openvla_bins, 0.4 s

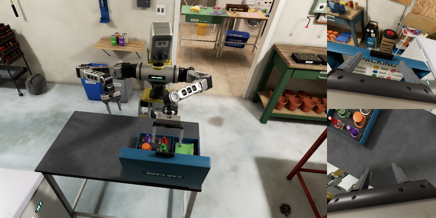R -309 10 1275, 16 90 40, -83 34 -44, 58. L 13 143 857, -11 92 -37, -99 -10 6, 105. Base. Camera 1040, 4 -76 -65

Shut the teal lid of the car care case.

128 128 128 128 128 128 135 124 149 120 124 127 129 243 128 128 128
